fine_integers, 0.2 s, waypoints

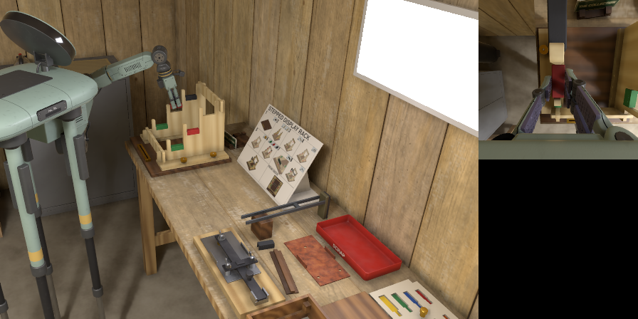R 770 -124 199, 20 -16 -97, -63 -77 0, 21. Base. Camera -982 -1281 1051, 80 37 -48, 44 -90 4
77013,-12442,19940,28546,-10220,3804,2127,0,0,0

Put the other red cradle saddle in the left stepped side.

77091,-12381,17940,28537,-10214,3721,1248,0,-9,-1
